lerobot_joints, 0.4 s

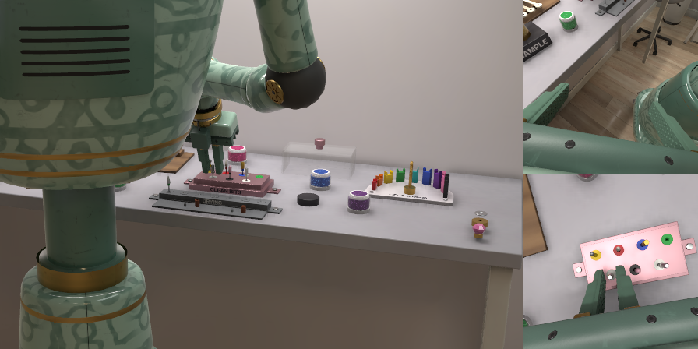R joints 9 19 -26 87 27 -86 81, 430 -267 45, 34 -19 -92, -49 -87 0, 16. L joints 7 36 -38 84 107 -59 94, 334 148 61, 9 -77 -63, -98 5 -20, 110. Torso joints 517. Base. Camera -1160 29 554, 92 -23 -31, -24 -97 2
{"right_j1.pos": 8.7, "right_j2.pos": 19.1, "right_j3.pos": -25.8, "right_j4.pos": 87.3, "right_j5.pos": 26.8, "right_j6.pos": -86.1, "right_j7.pos": 81.3, "right_grip.pos": 14, "left_j1.pos": 6.9, "left_j2.pos": 36.3, "left_j3.pos": -37.5, "left_j4.pos": 83.9, "left_j5.pos": 107.0, "left_j6.pos": -59.4, "left_j7.pos": 94.1, "left_grip.pos": 100, "t1.pos": 516.7, "forward.pos": 0.0, "left.pos": 0.0, "turn_left.pos": 0.0}

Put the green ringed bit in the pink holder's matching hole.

{"right_j1.pos": 8.0, "right_j2.pos": 19.1, "right_j3.pos": -24.8, "right_j4.pos": 90.3, "right_j5.pos": 27.8, "right_j6.pos": -89.1, "right_j7.pos": 81.8, "right_grip.pos": 13, "left_j1.pos": 6.9, "left_j2.pos": 36.3, "left_j3.pos": -37.5, "left_j4.pos": 83.9, "left_j5.pos": 106.9, "left_j6.pos": -59.4, "left_j7.pos": 94.1, "left_grip.pos": 100, "t1.pos": 516.7, "forward.pos": -0.1, "left.pos": 0.0, "turn_left.pos": 0.0}
